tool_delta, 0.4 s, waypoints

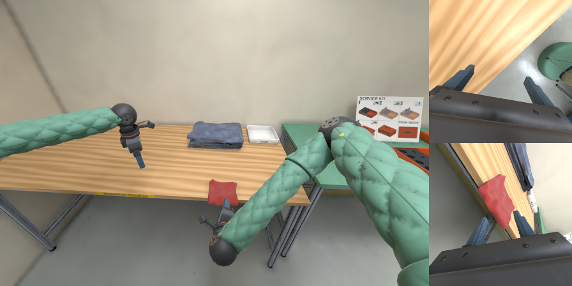R 43 617 430, 7 37 93, 29 -90 33, 56. L -330 453 573, 1 100 9, 45 8 -89, 109. Base. Head 3 33. Camera 1454, 0 55 83, 100 0 0

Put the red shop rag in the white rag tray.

R496473510467506472500 L501500500 B500500500
